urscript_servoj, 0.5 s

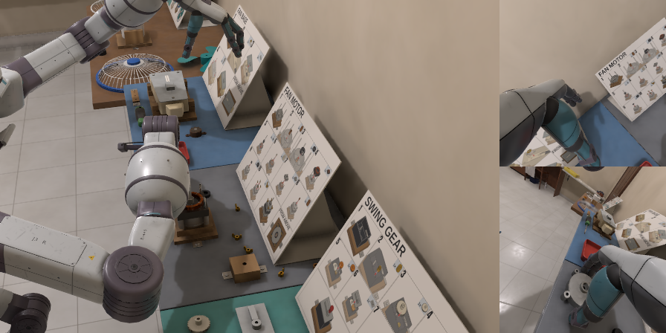R joints 109 20 -76 113 79 -66 -2, 555 207 22, 0 0 -100, -3 100 0, 91, tips 22 3 153, 33 114 155, 9 114 154. L joints 119 66 -47 108 75 -97 34, 709 397 321, 0 0 -100, -100 0 0, 119, tips 22 14 152, 30 -130 154, 6 -130 154. Torso joints 290. Camera 737 -1275 1004, 3 84 -54, 100 -5 -2
servoj([1.8983, 0.3430, -1.3299, 1.9644, 1.3850, -1.1527, -0.0354]) # right
rq_move(60) # right
set_thumb([0.022, 0.003, 0.153]) # right
set_index([0.033, 0.114, 0.155]) # right
set_middle([0.009, 0.114, 0.154]) # right
servoj([2.0803, 1.1543, -0.8154, 1.8833, 1.3135, -1.6944, 0.6017]) # left
rq_move(0) # left
set_thumb([0.022, 0.014, 0.152]) # left
set_index([0.030, -0.130, 0.154]) # left
set_middle([0.006, -0.130, 0.154]) # left
set_torso([0.290])

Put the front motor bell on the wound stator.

servoj([1.8982, 0.3422, -1.3300, 1.9635, 1.3847, -1.1527, -0.0356]) # right
rq_move(95) # right
set_thumb([0.022, 0.011, 0.153]) # right
set_index([0.033, 0.105, 0.155]) # right
set_middle([0.009, 0.105, 0.154]) # right
